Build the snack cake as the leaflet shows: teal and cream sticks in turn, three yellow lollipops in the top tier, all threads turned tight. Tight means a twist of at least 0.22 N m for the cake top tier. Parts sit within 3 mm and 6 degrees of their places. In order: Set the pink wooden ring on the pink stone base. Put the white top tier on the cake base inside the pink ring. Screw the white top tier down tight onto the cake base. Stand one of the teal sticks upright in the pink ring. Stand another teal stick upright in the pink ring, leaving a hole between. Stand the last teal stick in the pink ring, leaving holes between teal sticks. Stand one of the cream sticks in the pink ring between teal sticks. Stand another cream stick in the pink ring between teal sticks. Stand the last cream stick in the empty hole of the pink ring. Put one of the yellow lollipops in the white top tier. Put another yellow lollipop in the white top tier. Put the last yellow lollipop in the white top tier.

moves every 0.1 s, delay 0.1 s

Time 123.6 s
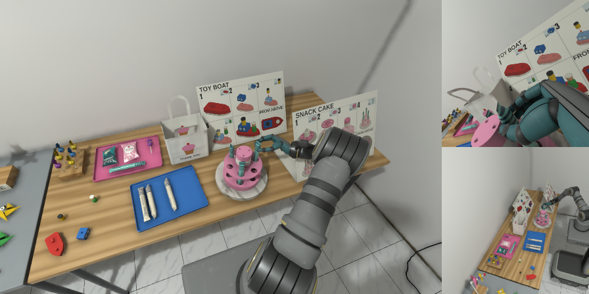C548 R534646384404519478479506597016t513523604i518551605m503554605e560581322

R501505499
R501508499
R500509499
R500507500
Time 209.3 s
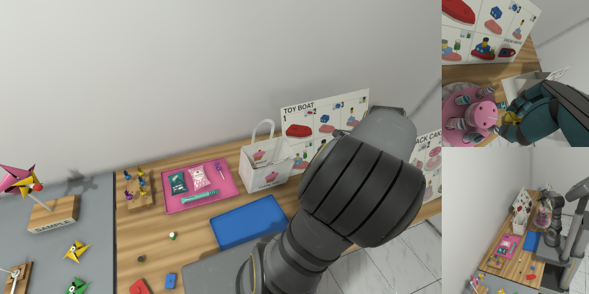C548 R600622341500596473573518566018t513522604i518553606m504552605e533544281

hold
hold
hold
hold
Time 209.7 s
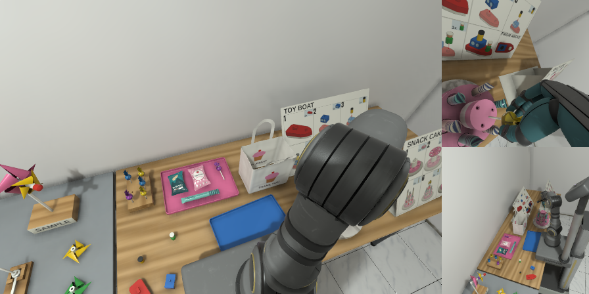C548 R603626341501596473575517564018t513522604i518553606m504552605e533545285

hold
hold
R499500502
hold
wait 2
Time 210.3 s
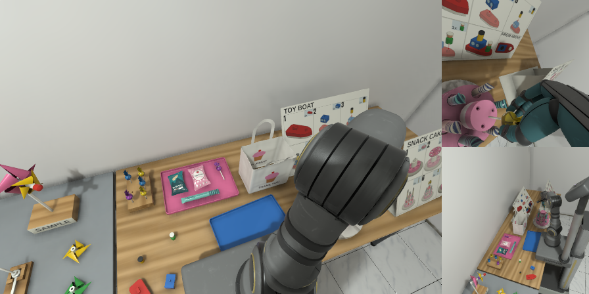C548 R603627341501596473575517564018t513522604i518553606m504552605e533545285

hold
R500501495498500505500
R500502490496500510500
R501504490496500510500
R500506494
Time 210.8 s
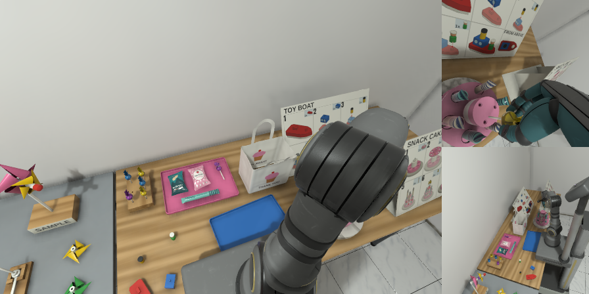C548 R603627339495596471574523563018t513522604i518553606m504552605e533545286

R500507498
R499507500
R500505500499500500500
hold
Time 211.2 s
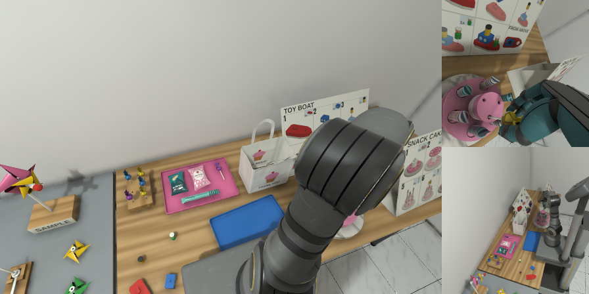C548 R602629338492595470573527563018t513522604i518553606m504552605e534545288

hold
R500500501
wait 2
R500495501
R500491501
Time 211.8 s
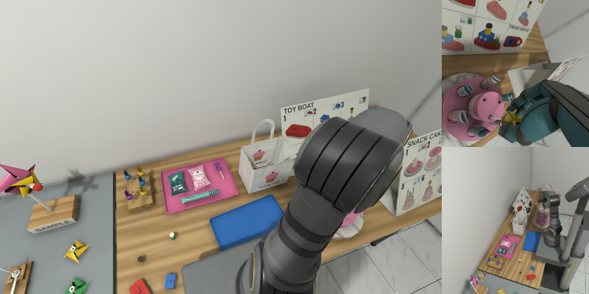C548 R603630338492595469573527563018t513522604i518553606m504552605e534546289

R500491501
hold
hold
hold
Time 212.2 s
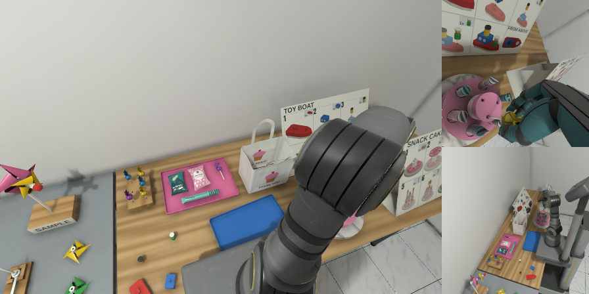C548 R603627338492595469573527563018t513522604i518553606m504552605e534545288

hold
R500501500503500500500
R500503499504500500500
R500505499504500500500
R499506499
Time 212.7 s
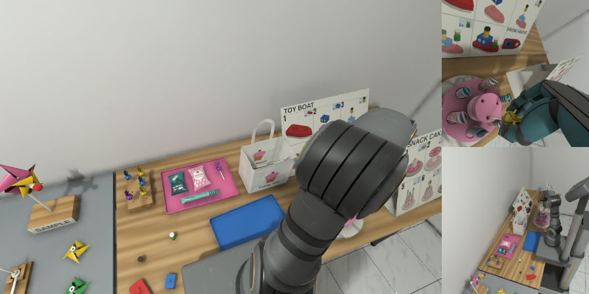C548 R603628338492596472573525564018t513522604i518553606m504552605e534545287

R500505500
hold
hold
hold
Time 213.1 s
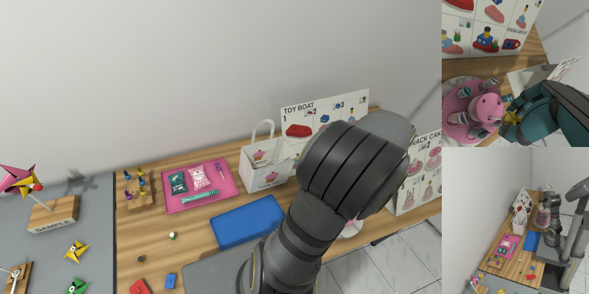C548 R603629338492596473573524564018t513522604i518553606m504552605e534545287

hold
R499505501
R499510501
R499514501
R500514501
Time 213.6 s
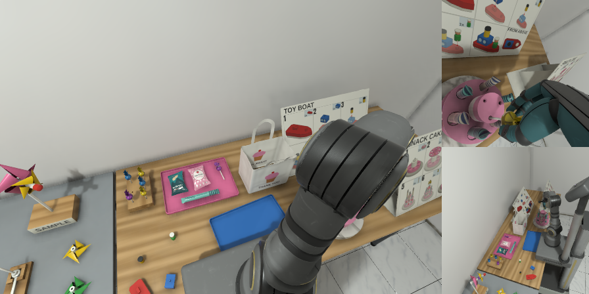C548 R603631338492596473573524564018t513522604i518553606m504552605e534545287

R500511501
hold
hold
hold
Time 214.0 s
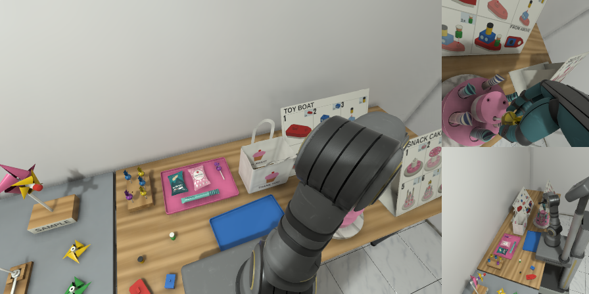C548 R603634338492596473573524564018t513522604i518553606m504552605e535546289

hold
Rt501503499i499497499m500499500
Rt500501500i500499500m500499500
Rt500499500i500501500m500501500
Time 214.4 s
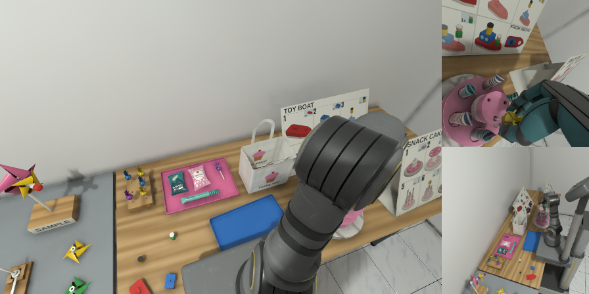C548 R603635338492596473573524564018t513522604i518553606m504552605e535546289

Rt500499500i500502500m500502500
Rt500498500i500502500m500503500
Rt500498500i500503500m500503500
Rt500495500i500507500m500507500
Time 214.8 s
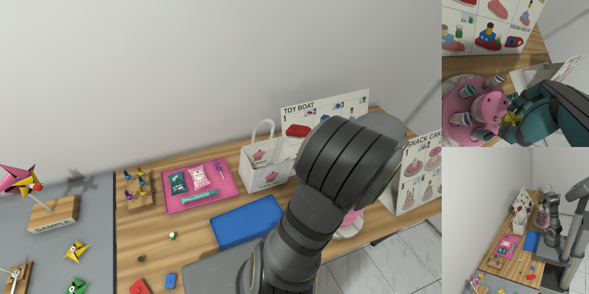C548 R603635338492596473573524564022t513520605i518555606m504555605e535546289

Rt500497500i500507500
Rm500505500
hold
R500497500
R500482500
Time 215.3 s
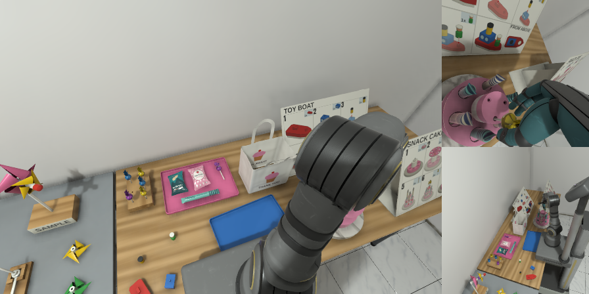C548 R603635338492596473573524564032t513517605i518562606m503561605e535546289

R498466501501499500500
R489457505503496502500
R477458508505493503500i499499500
R460467514508488505500
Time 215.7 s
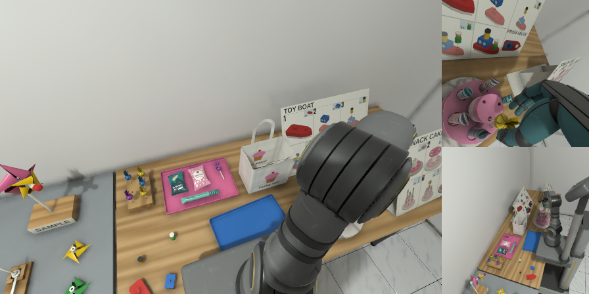C548 R602627338492596474572524565032t513517605i518562606m503562605e534545284

R447476518511483505500
R439482521512480505500
R436485522511477504500
R434486522510476503500
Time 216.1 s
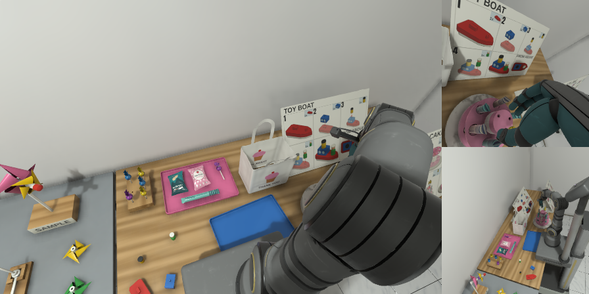C548 R587617344491598483559519578032t513517605i517561606m503562605e532544271

R434486523509476502500
R434486523508475500500
R435486523508475499500
R436487522507475497500
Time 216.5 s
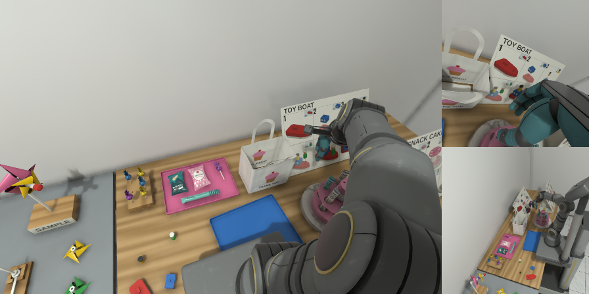C548 R567613351492599491537511592032t513517605i517561606m503562605e532545261

R436487522507475497500
R436487522506475496500
R435487523506475495500
R434487523506475494500
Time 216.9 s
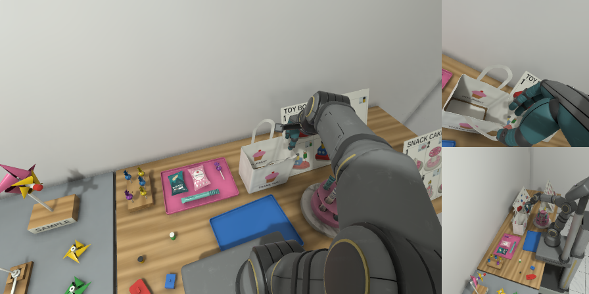C548 R546609358498600497510503599032t513517605i517561606m503562605e533546258

R432488523506475494500
R430492521506476494500
R429497520504476494500
R428504517503476494500
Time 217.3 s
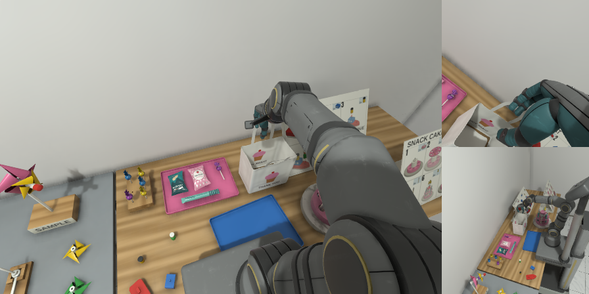C548 R525605365505600504482497598032t513517605i517561606m503562605e534545261

R428510515501477494500
R429518511500478494500
R430524508498478494500
R432531505497479494500
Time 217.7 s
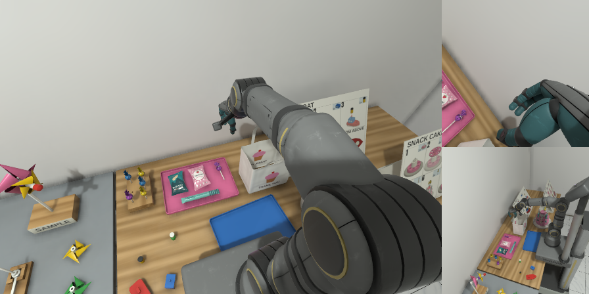C548 R502607370511599508458498591032t513517605i517561606m503562605e530544270

R434536503496480495500
R436539501496481496500
R437540500496482497500
R438540500496483498500
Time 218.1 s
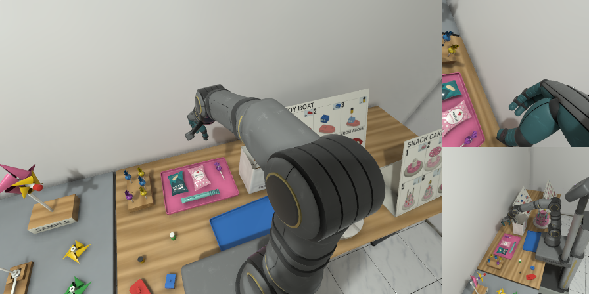C548 R481618371516598507439505579032t513517605i517561606m503562605e523544282

R438540500496483499500
R438540500497484501500
R439540500497485503500
R439540500497487505500
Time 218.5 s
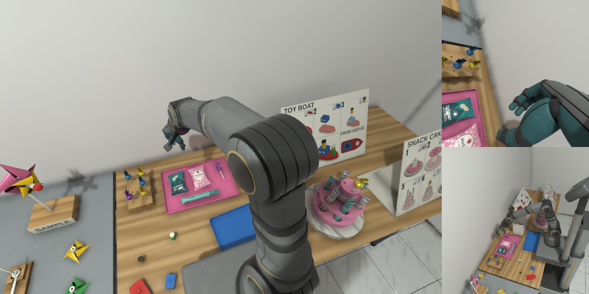C548 R461630371517598506425509565032t513517605i517561606m503562605e513548294

R439540501496488506500
R440540501496490507500
R440540501496491508500
R440539501497492510500
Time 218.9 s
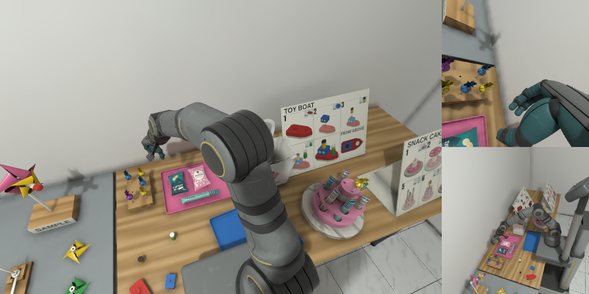C548 R441643371512599504416508554032t513517605i517561606m503562605e504557305

R443537501497493511500
R459527501
R478515501499498506500
hold
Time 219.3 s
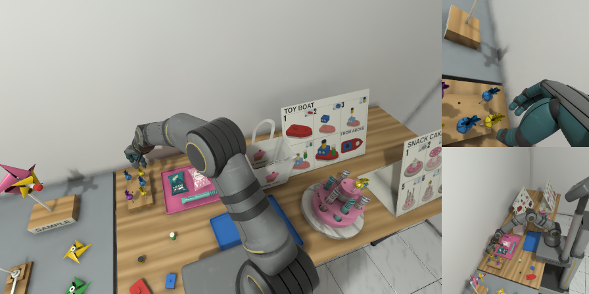C548 R423655370502600500411502546032t513517605i517561606m503562605e496569315

hold
hold
hold
hold
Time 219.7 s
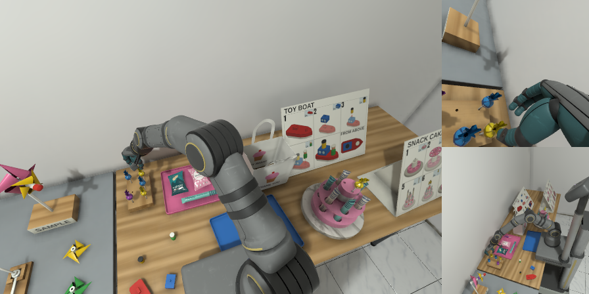C548 R420657371500600500411500546032t513517605i517561606m503562605e496571316

hold
R502499500
hold
hold
R501499500
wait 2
R503513500
R505526500499500499500
R505535500
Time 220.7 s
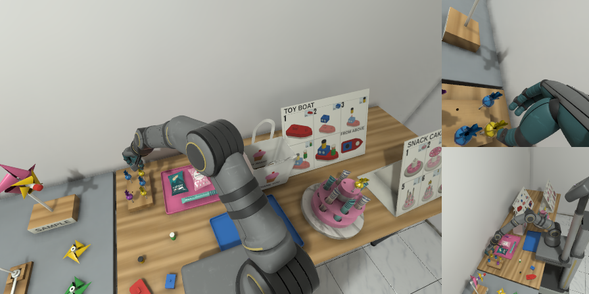C548 R421658371500600500411499546032t513517605i517561606m503562605e496571317

R504534501
R502526500
R501518500
hold
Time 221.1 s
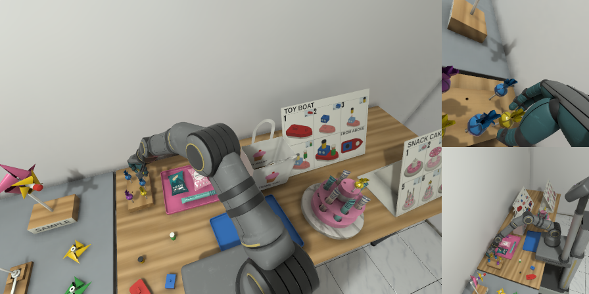C548 R422669371501600499411501546032t513517605i517561606m503562605e495576320

hold
hold
hold
Rt500505500i500493500m500495500
hold
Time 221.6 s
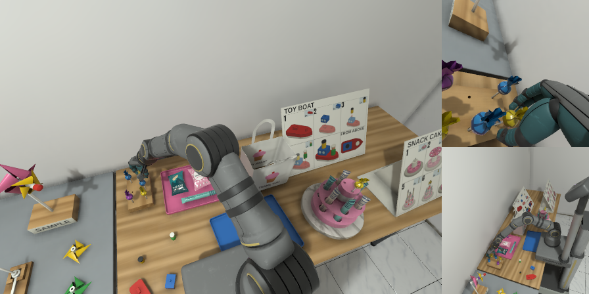C548 R422670371501600499411501546032t513517605i517561606m503561605e495577321

Rt500505500i500493500m500495500
Rt500505500i500493499m500495500
Rt500504500i500493499m500495500
Rt500499500i500498500m500495500
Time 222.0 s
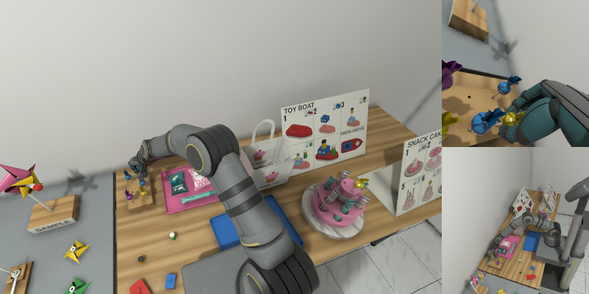C548 R422670371501600499411501546020t513522605i517553606m504555605e495577321

Rt500502499i500498499m500500499
Rt500506499i500497499
hold
Rm500499500
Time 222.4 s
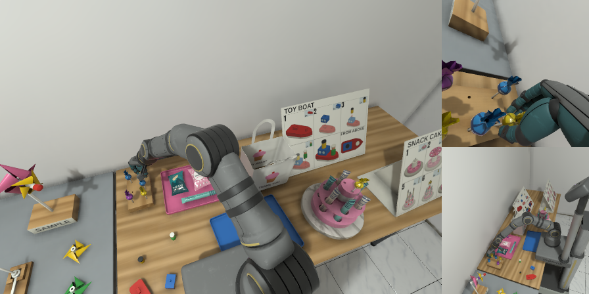C548 R422670371501600499411501546019t513522605i518552606m503555605e495577321

Rt501504499
Ri500496499
hold
hold
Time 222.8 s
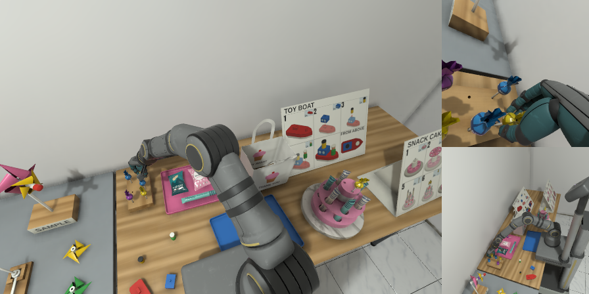C548 R422670371501600499411501546019t513522605i518552606m503554605e495577321

R501489501
R501476501
R501460501e503478485
R501449500
R502439499
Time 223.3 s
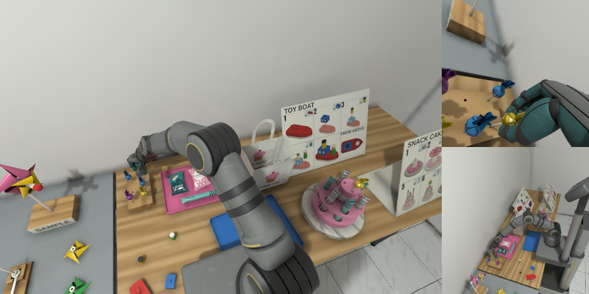C548 R422665371500600500411501546019t513522605i518552606m503554605e496574319

R506435499500501500500
R523441497499505497500
R541451495498509495500
R555460494498513494500
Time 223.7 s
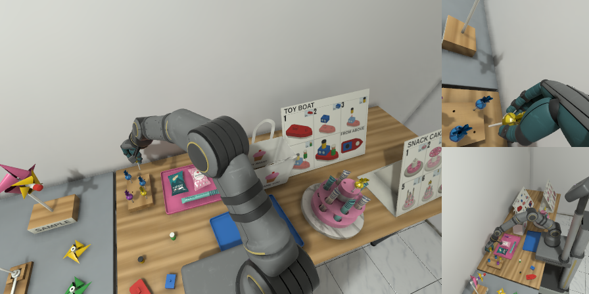C548 R424645370501600500412501547019t513522605i518552606m503554605e499564312

R562465493498515494500
R565467492498517494500
R566468492498518495500
R566468492499519496500
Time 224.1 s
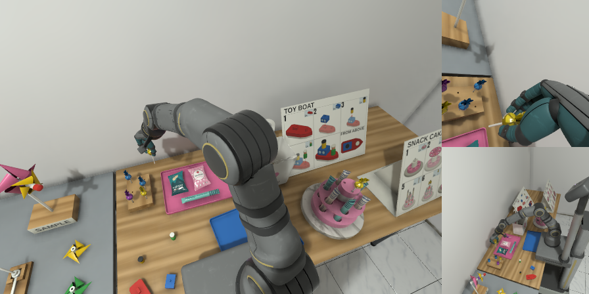C548 R442633368507600497420507560019t513522605i518552606m503554605e507553301

R566468492499520497500
R566468492500521498500
R567468492500522499500
R567468492501523501500
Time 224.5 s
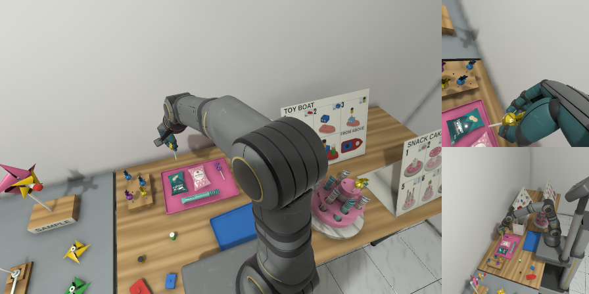C548 R462623366509599495435509575019t513522605i518552606m503554605e517546288

R567468492502524502500
R567468492503525503500
R568469492503526504500
R568470492504527506500
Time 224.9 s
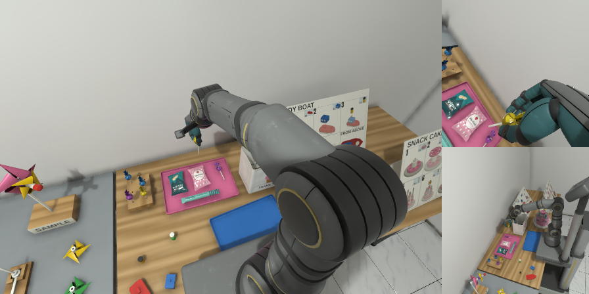C548 R483612363505600496456506590019t513522605i518552606m503554605e528543275

R569471492504528506500
R569474491504529507500
R570477491503530507500
R571482491503532507500
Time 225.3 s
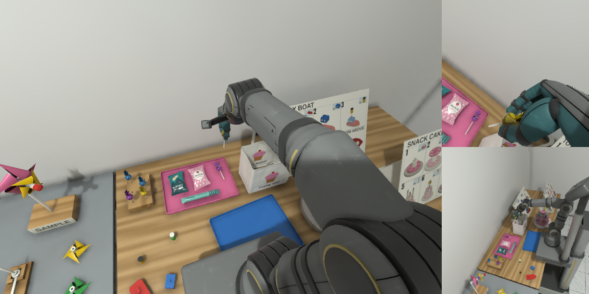C548 R504603360497600500484500599019t513522605i518552606m503554605e535545261

R573487491502533506500
R574492491501533506500
R574497491499534505500
R574501492497534505500
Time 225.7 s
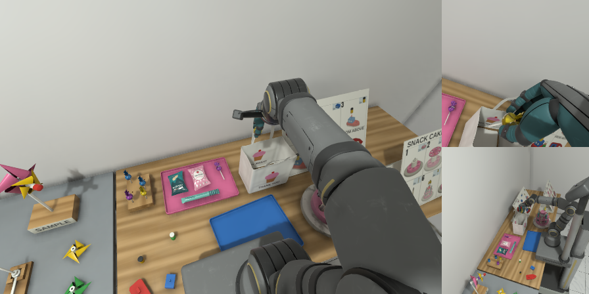C548 R527598357490599505519497598019t513522605i518552606m503554605e535548251

R574504492496534505500
R574506492496534504500
R574508492496534503500
R573509491495534502500
